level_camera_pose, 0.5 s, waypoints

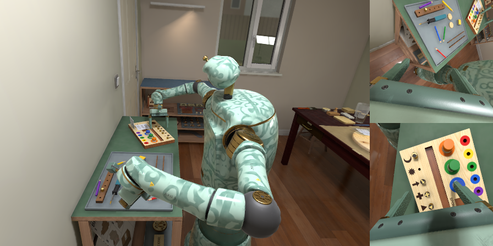R -137 666 1382, 8 94 -34, -91 -7 -42, 106. L -114 514 568, -8 80 60, 62 -43 66, 105. Base. Camera 735, 3 41 91, 100 -6 0
R466666596508594466409493458106 L472629392492580560562457566105 B500500500

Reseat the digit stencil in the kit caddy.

R458666600512597477432490427106 L472629392492579560562456566105 B500501500
